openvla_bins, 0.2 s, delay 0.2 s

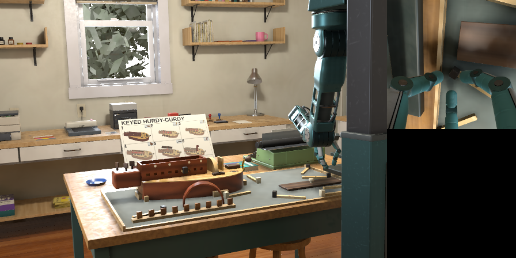R 563 145 1868, 27 96 12, -96 25 11, 29, tips 0 -23 153, 20 12 152, -20 11 153. Base. Camera 503, -3 -99 -14

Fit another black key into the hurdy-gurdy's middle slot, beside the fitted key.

129 141 130 129 128 126 50 128 128 128 128 128 128 128 128 128 128 128 128
